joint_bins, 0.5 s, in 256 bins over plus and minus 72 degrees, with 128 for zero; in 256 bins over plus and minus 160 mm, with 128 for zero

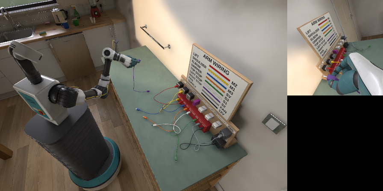R joints 49 -5 97 -68 -99 106, 532 -368 391, 73 -47 -49, -54 -84 -1, 2, tips 16 35 125, 16 57 126, 7 46 62, -10 43 55, -22 42 50. Torso joints 350. Base. Camera -310 -881 1039, 60 35 -72, 44 -89 -6

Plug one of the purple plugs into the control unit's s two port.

153 129 118 126 121 115 1 128 128 128 128 128 128 128 128 128 128 128 128 128 128 128 128 128 128 128
